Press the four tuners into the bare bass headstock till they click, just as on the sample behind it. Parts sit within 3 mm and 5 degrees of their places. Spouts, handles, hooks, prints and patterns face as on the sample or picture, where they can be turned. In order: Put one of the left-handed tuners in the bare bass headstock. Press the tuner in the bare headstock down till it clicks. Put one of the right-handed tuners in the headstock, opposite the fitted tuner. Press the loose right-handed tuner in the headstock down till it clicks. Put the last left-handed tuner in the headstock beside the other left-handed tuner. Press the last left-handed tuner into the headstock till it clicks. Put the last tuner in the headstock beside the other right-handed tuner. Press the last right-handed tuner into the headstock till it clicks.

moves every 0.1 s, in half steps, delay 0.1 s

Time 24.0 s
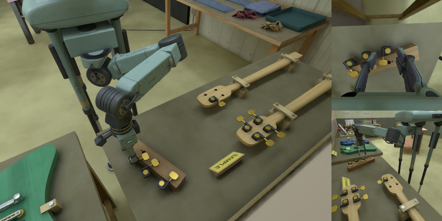C547 R465644328500600501449499586050e503589409

hold
hold
hold
R500516500499504504500
R502532501500504508500
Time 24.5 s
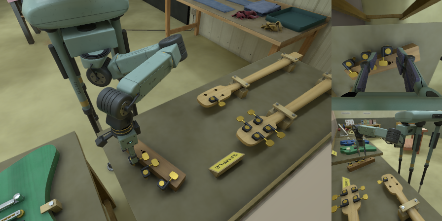C547 R465644328499600500449499586050e504591410

R502538501500502506500
R500534500
R498526499
R499518502
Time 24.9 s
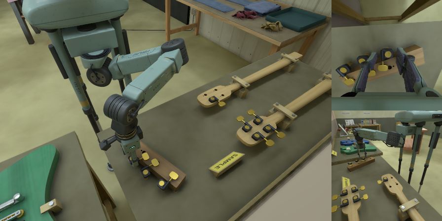C547 R465652328496600500450498587050e505595410

hold
hold
hold
R501500498500500500460
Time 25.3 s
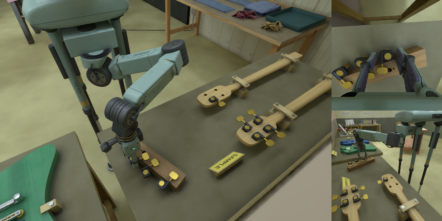C547 R465653328496600500450498587050e505596410

R501500498500500500460
R500500500500500500460
R499500502500500500460
R500500500500500500462
